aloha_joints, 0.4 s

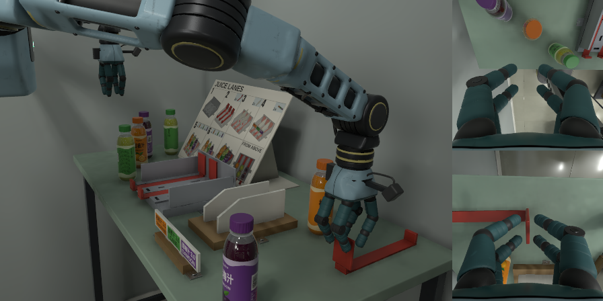R joints 82 44 -113 52 -76 64 4, 558 -407 67, -1 0 -100, -100 -3 1, 18, tips 19 -17 131, 19 17 131, -19 17 131, -19 -17 131. L joints 77 90 -75 127 -89 91 -54, 363 352 248, 0 0 -100, 0 -100 0, 30, tips 19 23 131, 19 -23 131, -19 -23 131, -19 23 131. Torso joints 771. Base. Camera 63 -836 397, 49 83 -27, 86 -50 1
[1.351, 1.576, -1.317, 2.210, -1.550, 1.591, -0.936, 0.27, 0.019, 0.023, 0.131, 0.019, -0.023, 0.131, -0.019, -0.023, 0.131, -0.019, 0.023, 0.131, 1.428, 0.773, -1.976, 0.913, -1.328, 1.118, 0.073, 0.16, 0.019, -0.017, 0.131, 0.019, 0.017, 0.131, -0.019, 0.017, 0.131, -0.019, -0.017, 0.131, 0.771, 0.000, 0.000, 0.000]

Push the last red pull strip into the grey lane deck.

[1.351, 1.575, -1.317, 2.209, -1.549, 1.591, -0.936, 0.27, 0.019, 0.023, 0.131, 0.019, -0.023, 0.131, -0.019, -0.023, 0.131, -0.019, 0.023, 0.131, 1.417, 0.769, -1.976, 0.906, -1.331, 1.103, 0.073, 0.15, 0.019, -0.016, 0.131, 0.019, 0.016, 0.130, -0.019, 0.015, 0.130, -0.019, -0.015, 0.130, 0.771, 0.000, 0.000, 0.000]
